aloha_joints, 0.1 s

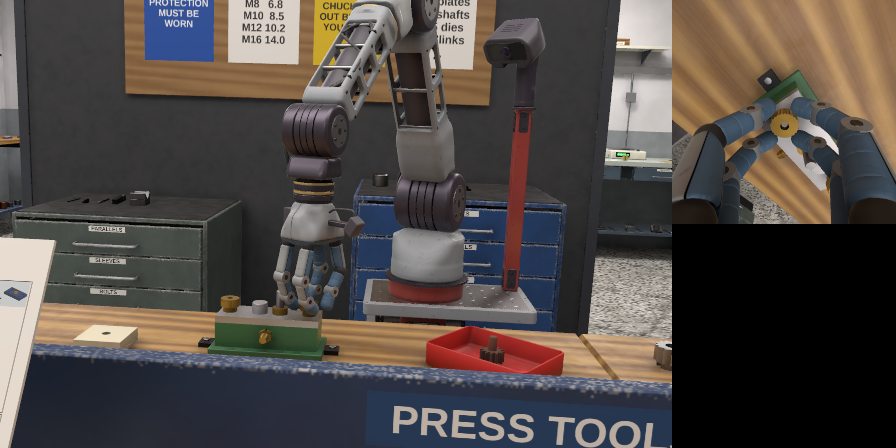R joints 23 23 109 0 48 12, 771 -195 78, 1 0 -100, 83 -56 1, 13, tips 18 -15 147, 18 14 147, -18 15 147, -18 -15 147. Torso joints 356. Camera 1750 -81 363, -98 -8 -17, -9 100 3
[0.394, 0.397, 1.907, 0.000, 0.830, 0.203, 0.11, 0.018, -0.015, 0.147, 0.018, 0.014, 0.147, -0.018, 0.015, 0.147, -0.018, -0.015, 0.147, 0.356]

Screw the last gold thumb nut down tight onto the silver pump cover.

[0.394, 0.398, 1.907, 0.000, 0.829, 0.203, 0.09, 0.018, -0.013, 0.147, 0.018, 0.013, 0.147, -0.018, 0.013, 0.147, -0.018, -0.013, 0.147, 0.356]
